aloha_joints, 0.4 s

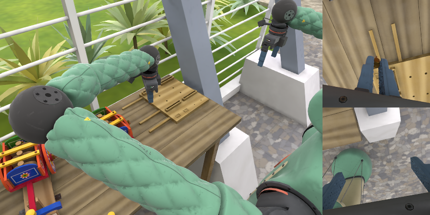R joints 128 86 -96 134 -65 110 -128, 450 -440 301, 0 0 -100, 0 -100 0, 110. L joints 120 29 -115 108 -68 74 131, 711 30 176, 0 0 -100, 88 -48 0, 10. Torso joints 553. Base. Camera 103 526 833, 54 -50 -67, -68 -73 0
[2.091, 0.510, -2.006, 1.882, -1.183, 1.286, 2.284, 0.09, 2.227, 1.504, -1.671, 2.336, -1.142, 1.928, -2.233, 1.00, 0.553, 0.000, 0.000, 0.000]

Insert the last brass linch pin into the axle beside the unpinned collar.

[2.139, 0.658, -2.053, 1.903, -1.187, 1.334, 2.312, 0.00, 2.227, 1.505, -1.671, 2.335, -1.143, 1.929, -2.235, 1.00, 0.553, 0.000, 0.000, 0.000]
